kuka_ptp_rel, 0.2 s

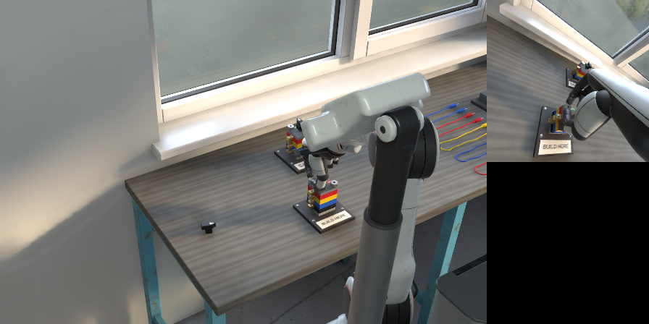R joints 26 -4 129 11 18 -26, 541 -194 95, 4 -2 -100, 95 -32 5, 3, tips 24 48 154, 26 83 157, 9 62 91, -14 58 81, -31 59 73. Torso joints 348. Base. Camera -514 642 1128, 70 -41 -59, -50 -86 0

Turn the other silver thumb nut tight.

PTP_REL {A1 -1.08, A2 -0.28, A3 0.33, A4 -8.56, A5 -0.72, A6 11.52}
GRIP(0.0)
SET_middle({middle_x 0.0, middle_y 1.5, middle_z -1.6})
